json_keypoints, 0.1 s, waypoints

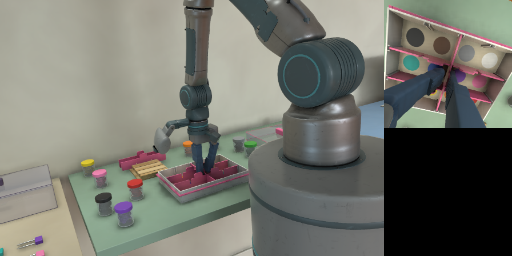R 456 44 35, 0 2 -100, 9 100 2, 10. Base. Camera -428 563 482, 84 -47 -28, -51 -85 -10
{"arm": {"points": [455.6, 42.2, 154.8, 454.8, 29.1, 34.6, 457.4, 59.0, 35.0]}, "base": [0.0, 0.0, 0.000]}

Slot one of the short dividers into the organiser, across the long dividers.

{"arm": {"points": [457.3, 43.7, 173.5, 455.4, 30.3, 53.3, 457.9, 60.1, 53.7]}}
